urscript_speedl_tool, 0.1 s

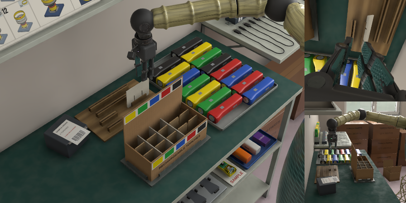R -38 1138 1354, 1 100 -1, -59 2 81, 22. Base. Camera 2108, -1 69 72, 100 1 0

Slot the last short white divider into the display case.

speedl(in_tool([-0.019, 0.077, 0.069, -0.02, 0.05, -0.35]), a=5)
rq_move(205)
set_base([0.000, 0.000, 0.00])
